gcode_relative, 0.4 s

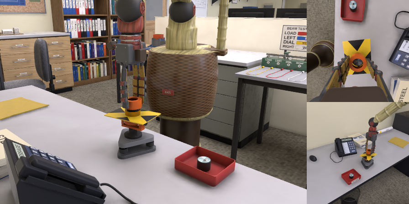R 659 62 178, -1 0 -100, 99 -16 -1, 56. Camera 1400 479 441, -86 -40 -30, -42 91 0

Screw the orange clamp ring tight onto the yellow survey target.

G91 G1 X0.7 Y0.0 Z-7.3 A-0.1 B-0.3 C11.0 S46.2
